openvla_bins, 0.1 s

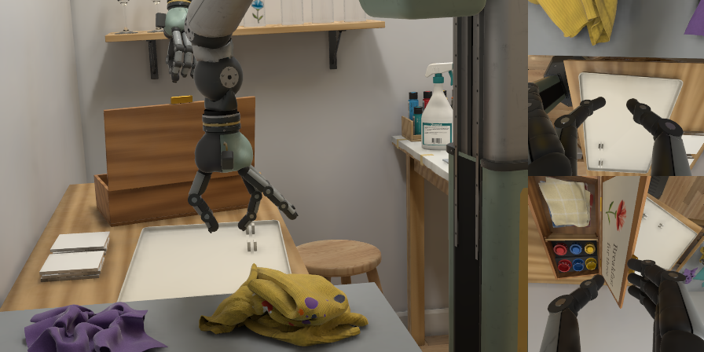R -193 -238 1919, 1 99 -13, 48 -12 -87, 34, tips 0 -26 145, 23 25 147, 0 25 146, -23 25 147. L -58 73 1351, 6 98 21, -100 6 -3, 30, tips 0 25 145, 23 -103 129, 0 -23 147, -23 -102 130. Base. Camera 511, -5 -98 -22

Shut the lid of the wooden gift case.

129 131 117 126 136 128 68 128 128 128 128 128 128 128 128 128 128 128 128 128 128 128 128 128 128 62 128 128 128 128 128 128 128 128 128 128 128 128 128 128 128
